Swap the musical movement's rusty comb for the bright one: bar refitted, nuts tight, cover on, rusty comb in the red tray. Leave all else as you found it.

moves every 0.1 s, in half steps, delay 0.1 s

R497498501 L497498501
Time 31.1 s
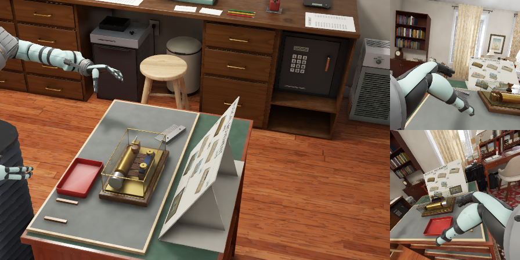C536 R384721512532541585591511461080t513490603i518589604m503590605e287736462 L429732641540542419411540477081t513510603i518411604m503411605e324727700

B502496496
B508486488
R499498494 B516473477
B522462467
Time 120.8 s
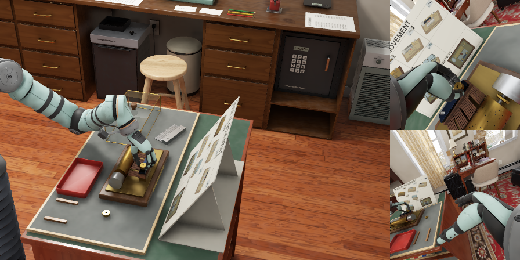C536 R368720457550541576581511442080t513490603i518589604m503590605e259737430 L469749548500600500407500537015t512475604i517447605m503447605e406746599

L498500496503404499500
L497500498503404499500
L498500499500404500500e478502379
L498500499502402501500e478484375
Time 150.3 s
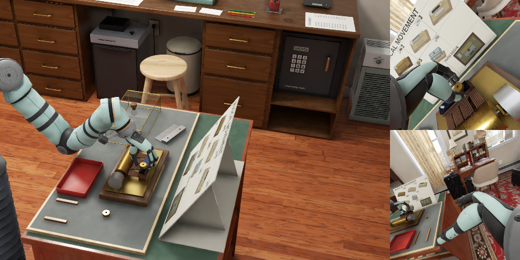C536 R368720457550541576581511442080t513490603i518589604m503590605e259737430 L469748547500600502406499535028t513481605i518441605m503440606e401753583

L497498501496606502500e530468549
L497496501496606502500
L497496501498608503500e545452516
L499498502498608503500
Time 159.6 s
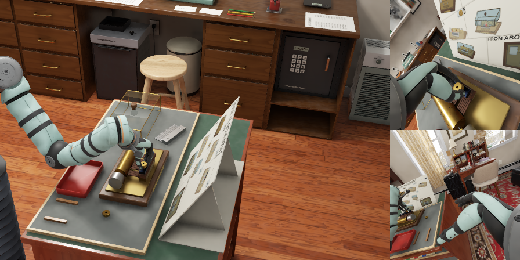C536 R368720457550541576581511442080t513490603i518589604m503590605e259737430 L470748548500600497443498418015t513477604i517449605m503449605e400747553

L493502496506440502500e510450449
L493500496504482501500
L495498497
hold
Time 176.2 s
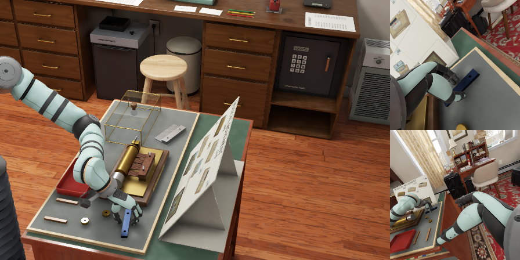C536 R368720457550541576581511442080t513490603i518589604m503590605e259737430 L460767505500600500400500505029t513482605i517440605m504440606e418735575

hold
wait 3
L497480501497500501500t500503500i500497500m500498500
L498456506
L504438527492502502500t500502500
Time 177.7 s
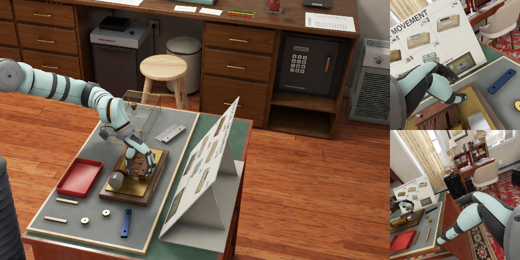C536 R368720457550541576581511442080t513490603i518589604m503590605e259737430 L467745538491593465402497517036t512485605i517436605m504436605e414727617

L516506580481504499500
L511516556487502501500
L506520531494502501500
L501514513
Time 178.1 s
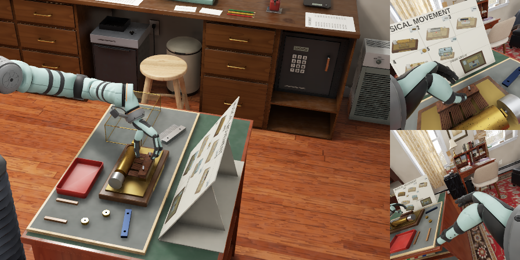C536 R368720457550541576581511442080t513490603i518589604m503590605e259737430 L470745555489587451402500522036t512485605i517436605m504436605e402729630

hold
hold
hold
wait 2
L497502493
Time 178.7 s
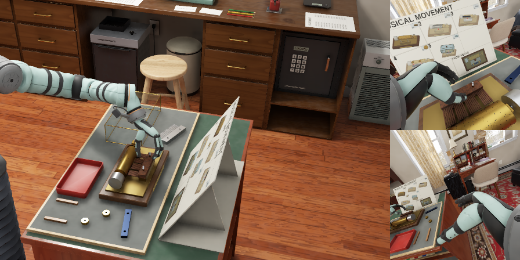C536 R368720457550541576581511442080t513490603i518589604m503590605e259737430 L471746557489586451403500522036t512485605i517436605m504436605e401730631

hold
hold
hold
L498520496500498500500
L497538498
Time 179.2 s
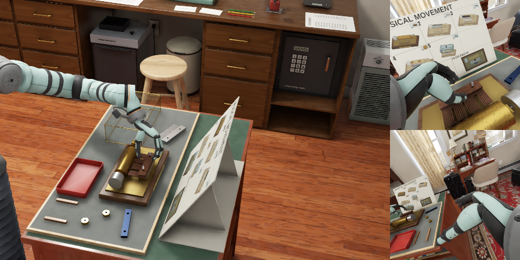C536 R368720457550541576581511442080t513490603i518589604m503590605e259737430 L471747557489587451403500522036t512485605i517436605m504436605e401730630

L497536498
L497526498
L497514498
hold
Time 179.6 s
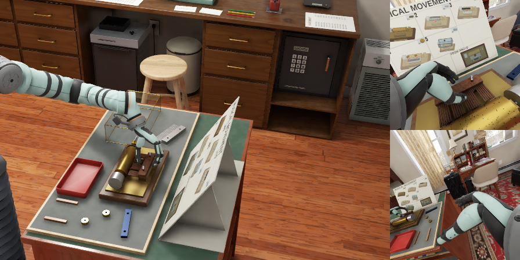C536 R368720457550541576581511442080t513490603i518589604m503590605e259737430 L471754557489586451402500522036t512485605i517436605m504436605e399734629

L498500496
hold
hold
Lt500496500i500502500m500502500
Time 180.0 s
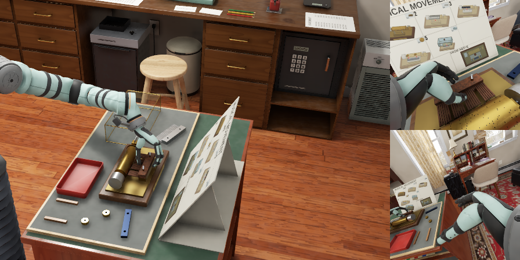C536 R368720457550541576581511442080t513490603i518589604m503590605e259737430 L471754557489586451402500522036t513485605i517436605m504436605e399734629

Lt500494500i500504500m500505500
hold
Lt500495500i500504500m500505500
Lt500495500i500504500m500505500
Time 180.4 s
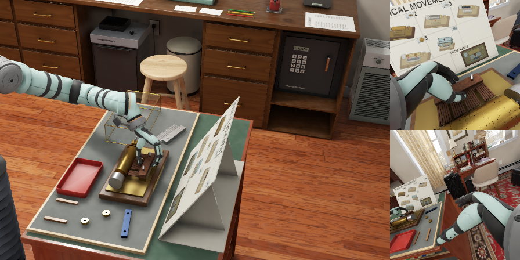C536 R368720457550541576581511442080t513490603i518589604m503590605e259737430 L471754557489586451402500522028t513481605i517439605m504440605e399734629

Lt499495500m499505500
Lt499495499i500504500m499505500
Lt499500500i500504501m500499500
hold
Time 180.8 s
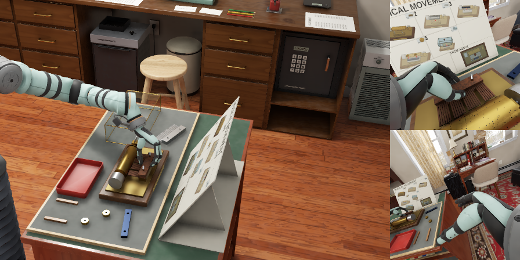C536 R368720457550541576581511442080t513490603i518589604m503590605e259737430 L471754557489586451402500522022t513478605i517443605m503444606e399734629

Lt500491498i500503499m500504499
Lt501483495i500507497m500507498
Lt502477492i500511495m500509497
hold
L498494496i500512496
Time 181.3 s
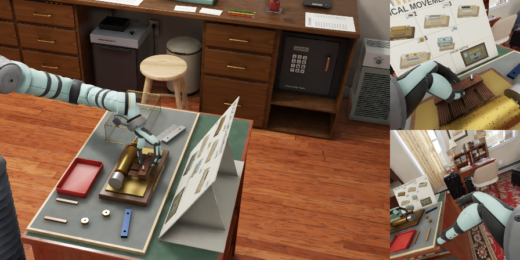C536 R368720457550541576581511442080t513490603i518589604m503590605e259737430 L471754557489586451402500522019t513476604i518445605m503444605e399734629

L498486496
L497476498i499511497
L498468499i499507498m501509497
L498456499e508484506
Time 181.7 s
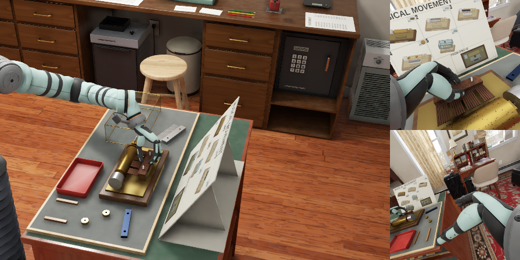C536 R368720457550541576581511442080t513490603i518589604m503590605e259737430 L471751557489586451402500522017t513475604i518448604m503444606e399733630

L498448499e510480507
L497466498i500507497
Lt500494498m500503499
Lt499512505i501495502m499497502
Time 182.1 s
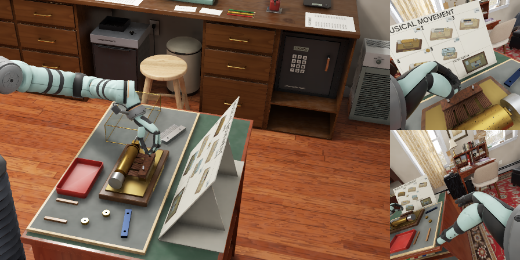C536 R368720457550541576581511442080t513490603i518589604m503590605e259737430 L471743557489587451402500522000t514460599i517452603m504453603e402728631

Lt499508505i500497503m499500503
Lt499506504
Lt499500502i500502501m500503501
Lt500497501i500505500m500505500
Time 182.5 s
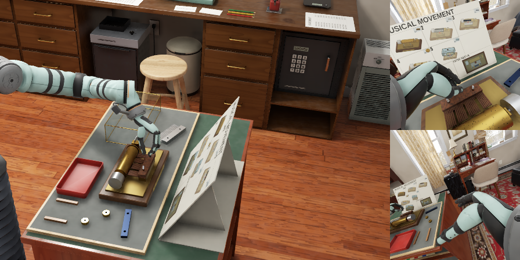C536 R368720457550541576581511442080t513490603i518589604m503590605e259737430 L471743557489586451402500522005t513468604i518449605m503452605e402728631

L498502496t500506500i500499500m500495500
L499510497t500512500i500492500m500488500
L498518499t500518500i500485500m500482500
L497518498i500487500
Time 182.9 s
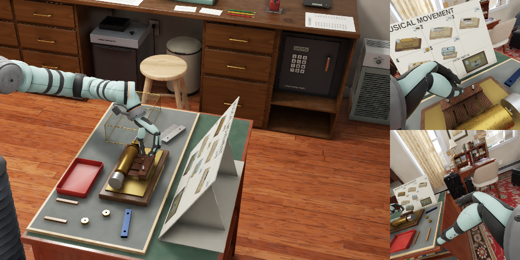C536 R368720457550541576581511442080t513490603i518589604m503590605e259737430 L471744557489586451402500522014t513473605i518447606m503447605e402728631

L498514496
L498508496
hold
hold
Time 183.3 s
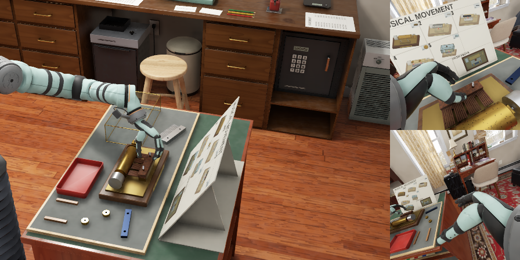C536 R368720457550541576581511442080t513490603i518589604m503590605e259737430 L471747557489586451402500522035t512484605i518436606m503437606e401730630

hold
L497520498
L496536499
L496536499
L497526498
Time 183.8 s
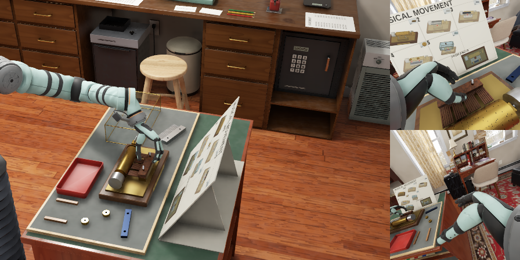C536 R368720457550541576581511442080t513490603i518589604m503590605e259737430 L471751557489586451402500522035t512484605i518436606m503437606e400732630

hold
L498504496
hold
hold
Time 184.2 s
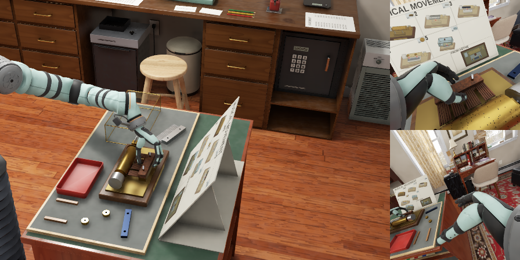C536 R368720457550541576581511442080t513490603i518589604m503590605e259737430 L471754557489586451402500522036t513485605i518436606m503437606e398734629

Lt500495500i500503500m500503500
Lt500493500i500506500m500506500
hold
Lt500494500i500506500m500506500
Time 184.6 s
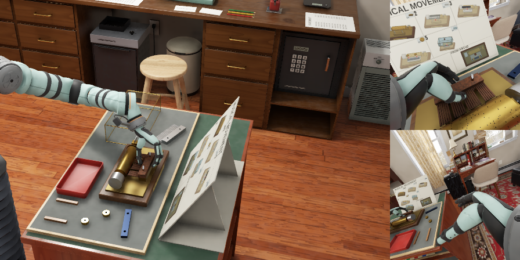C536 R368720457550541576581511442080t513490603i518589604m503590605e259737430 L471754557489586451402500522028t513481605i518440606m503440606e398734629

Lt499494500i500506500m500506500
Li500506500m500506500
Lt499498499i500502499m500502499
Lt500491497i500506498m500503498
L495502497t501483494i499510496m501506497
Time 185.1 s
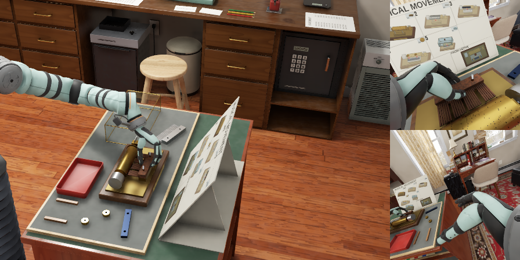C536 R368720457550541576581511442080t513490603i518589604m503590605e259737430 L471754557489586451402500522021t514478605i518444606m503444606e399734629

Lt501478492i499513496m501507497
Lt501483495i499511497
L497494498t500487496i500509497m500506498
L498486496
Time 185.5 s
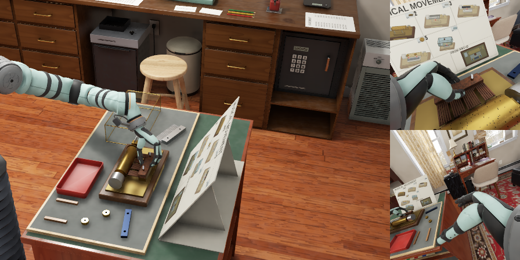C536 R368720457550541576581511442080t513490603i518589604m503590605e259737430 L471754557489586451402500522019t514476604i517445605m504444605e398734629

L498476496t501485496i500510497
L497466498t502483495i500510497m500506498
L497454498t502480493i500511496m500507497e507484504
L497448498t502479493i500512496
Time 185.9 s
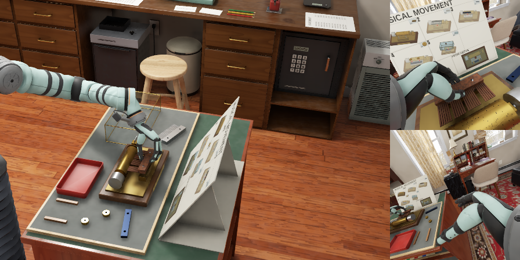C536 R368720457550541576581511442080t513490603i518589604m503590605e259737430 L471748557489586451402500521019t513477605i518445605m503445605e400731630

L495466497
L497488498
hold
hold
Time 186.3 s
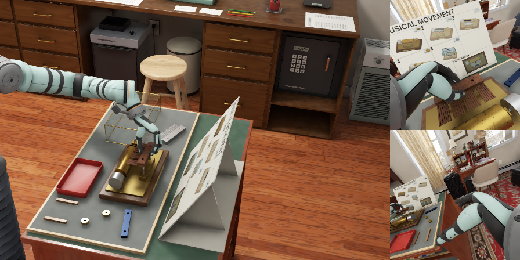C536 R368720457550541576581511442080t513490603i518589604m503590605e259737430 L471743557489587451402500522019t513477604i518446605m503445605e402728631

R495502497 L497496498
R493490496e514462476 L495484497e498468518
R492474497498500499500e503420466 L495468497e497428529
R491460496e503402471 L496452499501500498500t504479493e497408529
R491454496e508404474 L494446501e496406524
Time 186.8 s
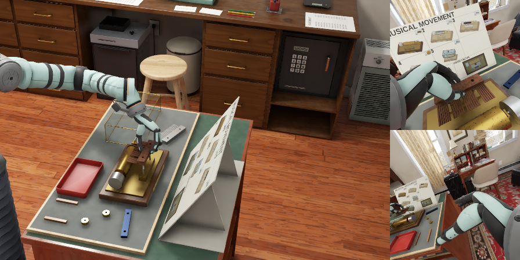C536 R368717457550542576581510442080t513490603i518589604m503590605e257728427 L471739557489586451402500522019t512477604i518446605m503445605e403719634

R492454494e513410477 L496448499e498412518
R493460493e516418480 L498456496i499511496m501509496e498420513
R496472492502500501500e518430483 L499468494e496434509
R497490491e519448489 L499484494e496450507
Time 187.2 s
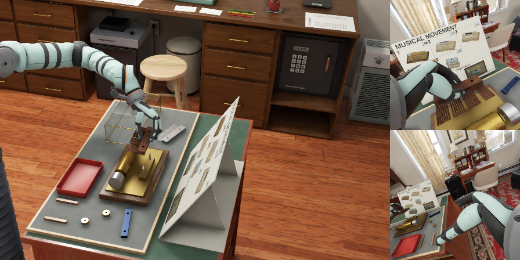C536 R368705457550542576581510442080t513490603i518589604m503590605e253707424 L471728557490587451402501522016t514475604i518448604m503444605e403698637

Re524474490 Le494474506
hold
hold
hold
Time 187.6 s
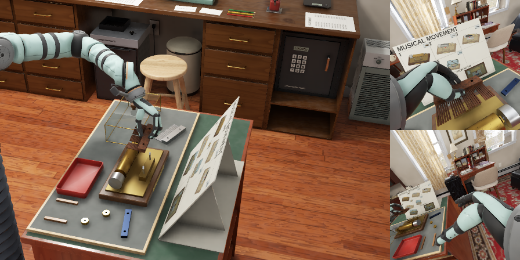C536 R368704457550541576580510441080t513490603i518589604m503590605e252699423 L471727557490587451402501522016t514475604i518448604m503444605e404691638

R494502494
L484502494
L468510493
L448520492
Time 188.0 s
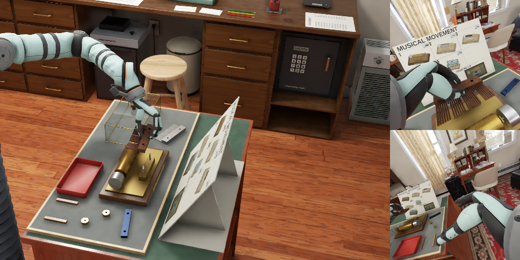C536 R368704457550541576580510441080t513490603i518589604m503590605e252699423 L470727557490587451402500521016t514475604i518448604m503444605e403690638

L427528490501502503500
L412536487
L405542487
L404544486
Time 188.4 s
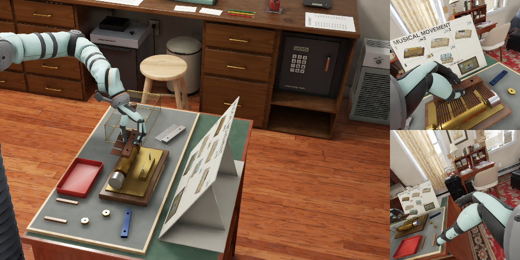C536 R368704457550541576580510441080t513490603i518589604m503590605e252699423 L456733556489587451402500522016t514475604i518448604m503444605e398693643

L405546487
L406548485
L406550485t501481493i499512496m500509497
L417548488
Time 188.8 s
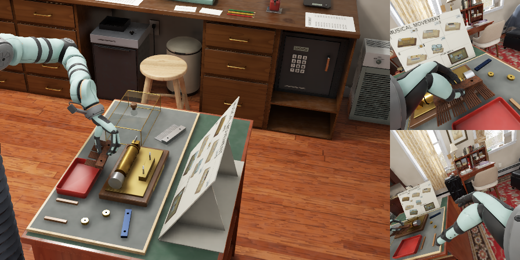C536 R368704457550541576580510441080t513490603i518589604m503590605e252699423 L436743554489586451402500522016t514475604i518448604m503444605e388704646

L430546489
L446540490
L467534492
L483524493
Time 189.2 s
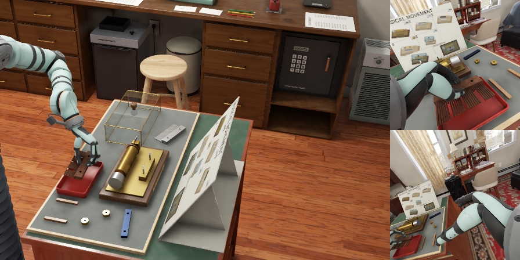C536 R368704457550541576580510441080t513490603i518589604m503590605e252699423 L422751553489586451402500522016t514475604i518448605m503444606e376715646

L492510494
hold
hold
hold
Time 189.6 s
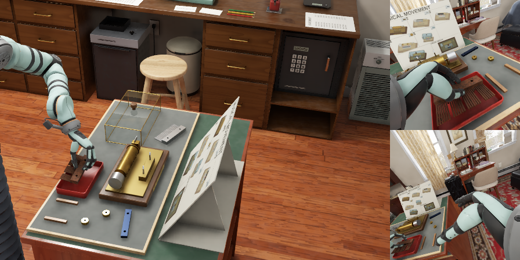C536 R368704457550541576580510441080t513490603i518589604m503590605e252699423 L419755552489586451402500522016t514475604i518448605m503444606e373718646

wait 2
L501502496
hold
Lt501482494
hold
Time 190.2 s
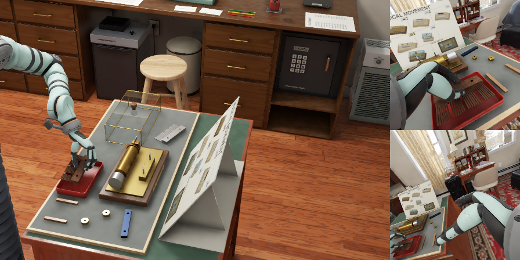C536 R368704457550541576580510441080t513490603i518589604m503590605e252699423 L419756552489587451403500522016t514475604i518448605m503444606e374718646

hold
L496520495
L496536495
L498536496
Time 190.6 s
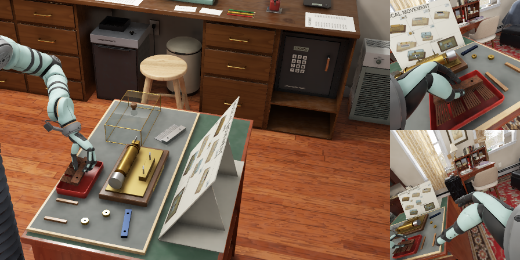C536 R368704457550541576580510441080t513490603i518589604m503590605e252699423 L419759552488586451403500522016t513475604i518448605m503444606e373719645

L498528496
L499520497
L499514497
L498508496
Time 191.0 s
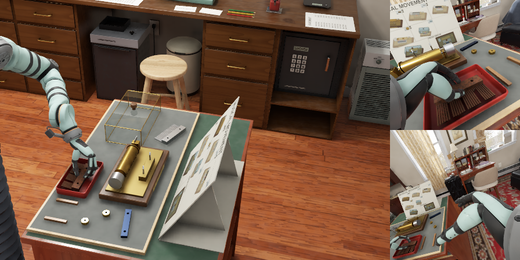C536 R368704457550541576580510441080t513490603i518589604m503590605e252699423 L419764552489586451403500522016t513475604i518448605m503444606e370721644

hold
L498504496
hold
Lt501486496i499509497m501507498
Lt500495499i500503499m500502499
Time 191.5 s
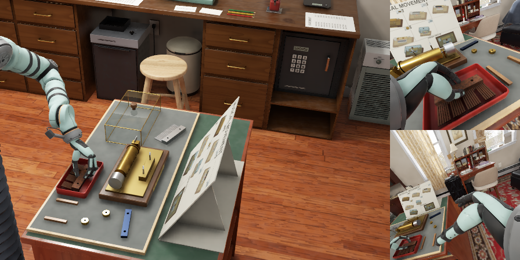C536 R368704457550541576580510441080t513490603i518589604m503590605e252699423 L419764552489586451402500522016t513475604i518448605m503444606e370722644

Lt500501500i500499500m500499500
Lt500501500i500498500
L499504494t500501499i500497500m500498500
L499504494t500502500i500496501m500497500
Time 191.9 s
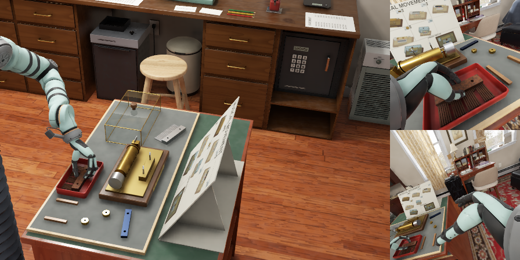C536 R368704457550541576580510441080t513490603i518589604m503590605e252699423 L419764552489586451402500522020t513478605i518448604m503443606e370722644

Lt500504500i500494501m500496500
Li500495500
hold
Lt500501500i500499500m500500499
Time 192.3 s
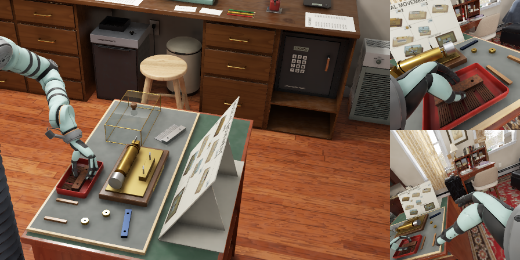C536 R368704457550541576580510441080t513490603i518589604m503590605e252699423 L419765552489587451402500522027t513481605i519442605m503440606e370722644

hold
hold
L498480496t500502500i500497500m500497500
L499456497503498499500t500504500i499495500m500496500
L513436506504496501500m501497500
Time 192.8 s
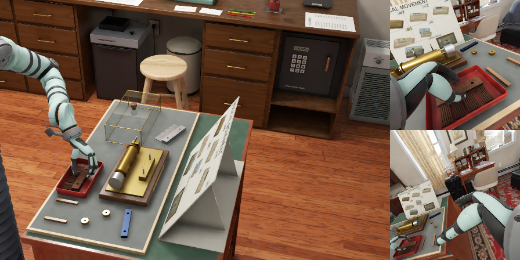C536 R368704457550541576580510441080t513490603i518589604m503590605e252699423 L419761552489587451402500522030t513482605i519440605m503439605e370721644

L528426519508494503500
L548434537512490503500t500501500
L566450549514486504500
L575464557517486504500
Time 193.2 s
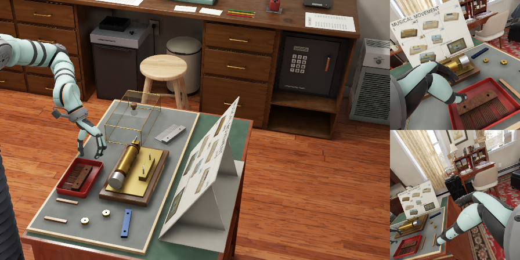C536 R368704457550541576580510441080t513490603i518589604m503590605e252699423 L427746560490590456401497515036t512485605i518437605m504436605e379709648

L579474562518488502500
L580484564517492500500
L579490565519496496500
L579496565521502495500
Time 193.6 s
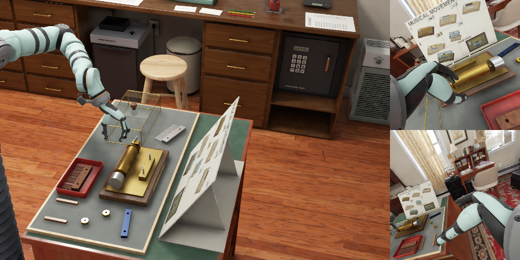C536 R368704457550541576580510441080t513490603i518589604m503590605e252699423 L445741575492594467400494507036t512485605i518437605m504436605e386691652

L581500566519508493500
L581504566518518491500
L578512567518524491500
L576516566517530490500e515514488
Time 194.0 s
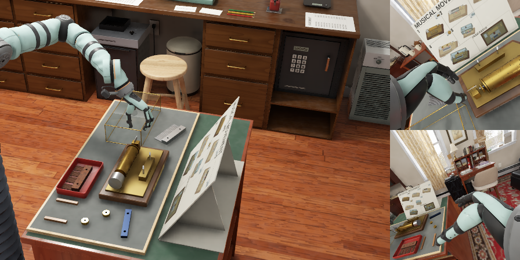C536 R368704457550541576580510441080t513490603i518589604m503590605e252699423 L464741591495598481401498517036t512485605i518437605m504436605e388683652

L576520566517536490500e521540480
L575530567516536491500
L571540562514536493500
L558550551513532494500
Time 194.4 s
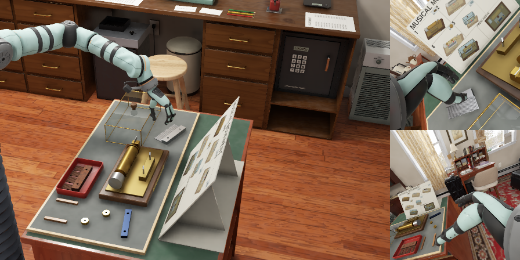C536 R368704457550541576580510441080t513490603i518589604m503590605e252699423 L482746608497600493409500542036t512485605i518437605m504436605e393686648

L540554534511526495500
L519552515507518497500
L504542501504512498500
L498522496504506498500
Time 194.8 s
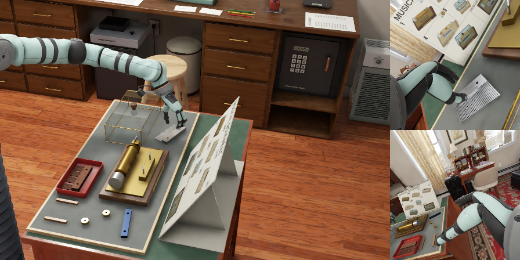C536 R368704457550541576580510441080t513490603i518589604m503590605e252699423 L490757615499600499418500557036t512485605i518437605m504436605e399698639

L495506497
hold
hold
hold
hold
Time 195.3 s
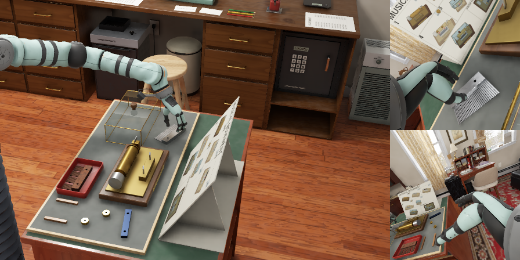C536 R368704457550541576580510441080t513490603i518589604m503590605e252699423 L490759615500600500419500559036t512485605i518437605m504436605e400701637

L496496499
hold
L496496499
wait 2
L498516499
L498534499501500498500
L497532498
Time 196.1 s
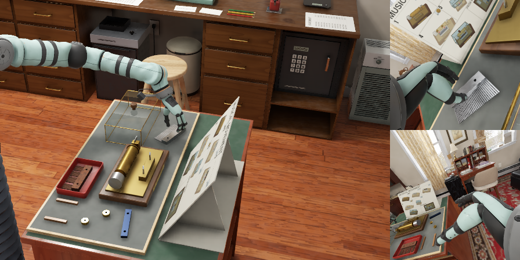C536 R368704457550541576580510441080t513490603i518589604m503590605e252699423 L491761616500600500419500559036t512485605i518437605m504436605e400702637

L495522497
L495510497
hold
hold
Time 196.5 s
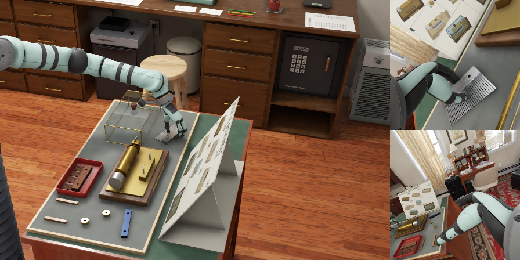C536 R368704457550541576580510441080t513490603i518589604m503590605e252699423 L491767616500600500419500559036t512485605i518437605m504436605e400705634

hold
L496496499t500496500i500502500m500502500
Lt500494500i500505500m500505500
hold
Lt500495500i500504500m500505500
